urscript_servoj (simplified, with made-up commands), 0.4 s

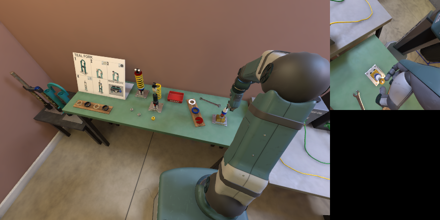R joints 21 25 105 49 165, 541 -186 198, 61 -6 -79, -78 7 -62, 11, tips 17 29 106, 17 66 108, 6 44 74. Torso joints 655. Base. Camera 14 176 798, 60 3 -80, 4 -100 0
servoj([0.3584, 0.4387, 1.8243, 0.8595, 2.8811])
rq_move(226)
set_thumb([0.017, 0.029, 0.106])
set_index([0.017, 0.066, 0.108])
set_middle([0.006, 0.044, 0.074])
set_torso([0.655])
set_base([0.000, 0.000, 0.0000])

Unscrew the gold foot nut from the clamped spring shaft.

servoj([0.3608, 0.4932, 1.8304, 0.8165, 2.9572])
rq_move(225)
set_thumb([0.017, 0.028, 0.107])
set_index([0.017, 0.065, 0.108])
